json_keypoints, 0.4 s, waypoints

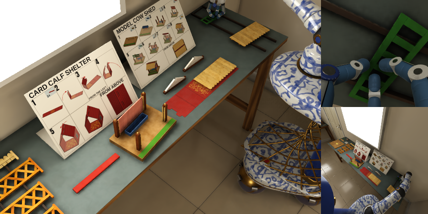R 690 -101 32, -1 0 -100, 100 -8 -1, 17, tips 0 -16 146, 14 8 146, -14 8 146. Base. Camera -276 1367 1207, 46 -48 -75, -72 -69 0
{"arm": {"points": [691.8, -100.9, 151.6, 672.3, -99.7, 31.8, 708.7, -102.5, 31.4], "thumb": [0.0, -16.4, 146.3], "index": [14.0, 8.0, 146.1], "middle": [-14.1, 8.1, 146.5]}, "base": [0.0, 0.0, 0.000]}

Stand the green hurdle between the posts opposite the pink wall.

{"arm": {"points": [691.3, -101.4, 143.1, 671.8, -100.3, 23.2, 708.6, -103.1, 22.9], "thumb": [0.0, -16.6, 146.4], "index": [14.3, 8.1, 146.2], "middle": [-14.0, 8.0, 146.1]}, "base": [0.0, 0.1, 0.000]}
